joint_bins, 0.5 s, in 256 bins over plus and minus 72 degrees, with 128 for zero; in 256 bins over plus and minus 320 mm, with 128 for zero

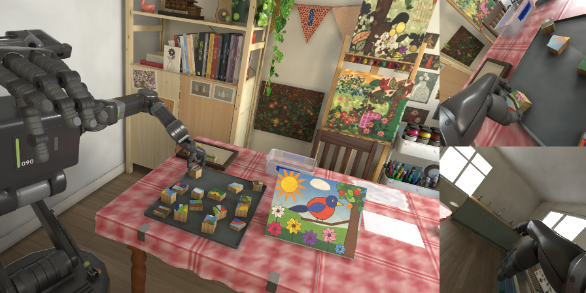R joints 139 26 -91 41 -90 49 -173, 750 -243 551, 63 8 -77, 76 15 63, 96, tips 15 -12 123, 21 106 124, 4 106 125, -13 107 122, -28 104 102. L joints 104 105 -100 126 48 -88 98, 336 550 40, 0 0 -100, -28 -96 0, 26, tips 15 -18 124, 15 -75 125, 6 -44 70, -10 -40 63, -21 -39 57. Torso joints 158. Base. Camera 1067 -408 702, -50 77 -41, 80 58 12

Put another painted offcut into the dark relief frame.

128 128 128 128 128 128 128 255 128 128 128 128 128 128 128 128 128 128 128 128 128 128 128 135 136 140 125 137 129 100 30 128 128 128 128 128 128 128 128 127 128 128 127 128 127 127 128 128 128 128
